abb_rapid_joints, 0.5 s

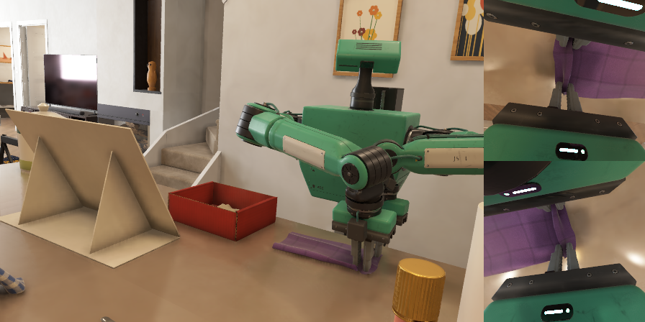R joints 100 -14 -101 56 -63 88 68, 559 208 935, -21 1 -98, 1 100 1, 10. L joints 107 51 -104 125 95 -82 72, 473 204 934, 5 0 -100, -2 -100 0, 11. Torso joints 552. Base. Camera 1329 427 1286, -81 -55 -20, -57 82 6
T_ROB_R: MoveAbsJ [99.8,-14.4,-101.3,55.9,-62.8,88.0,68.0], vmax, fine, tool0;
T_ROB_R: g_MoveTo 9.8;
T_ROB_L: MoveAbsJ [106.6,50.5,-104.0,124.6,95.2,-82.4,71.7], vmax, fine, tool0;
T_ROB_L: g_MoveTo 11.1;
Set_torso [552.0];
Set_base [0.0,0.0,0.0];

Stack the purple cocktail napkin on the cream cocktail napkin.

T_ROB_R: MoveAbsJ [99.6,-13.3,-101.6,57.4,-63.0,87.6,68.3], vmax, fine, tool0;
T_ROB_R: g_MoveTo 6.7;
T_ROB_L: MoveAbsJ [106.2,49.5,-104.1,124.6,94.7,-82.2,72.9], vmax, fine, tool0;
T_ROB_L: g_MoveTo 5.1;
